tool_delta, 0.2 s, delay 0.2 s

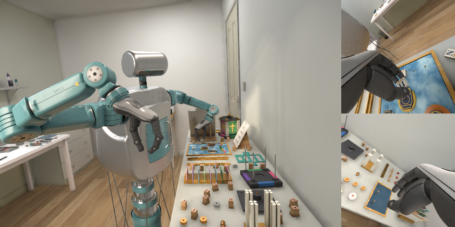R -78 173 514, 0 100 0, 95 0 -33, 19, tips 15 30 124, 22 65 126, 4 64 125. L 184 432 1382, 1 100 0, 97 -1 23, 21, tips 15 -29 125, 22 -64 126, 4 -64 125. Base. Camera 507, -1 17 99, 100 8 0

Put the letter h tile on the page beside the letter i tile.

R500500500500500500501t500500500i500500500m500500500 L522464524500500534485t500495499i500503499m500501500 B500500500
